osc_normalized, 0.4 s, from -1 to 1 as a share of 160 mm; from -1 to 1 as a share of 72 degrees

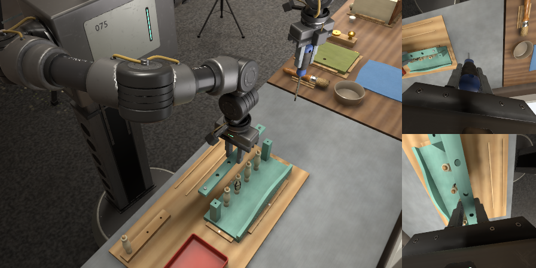R 475 64 150, 0 0 -100, -99 -13 0, 25. L 473 350 321, 0 0 -100, 30 95 0, 32. Base. Camera 860 -433 925, -49 47 -74, 71 71 -2

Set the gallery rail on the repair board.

[-0.284, -0.036, -0.209, 0.000, 0.000, 0.000, 1.00, 0.000, 0.000, 0.000, 0.000, 0.000, 0.000, 1.00, 0.000, 0.000, 0.000]
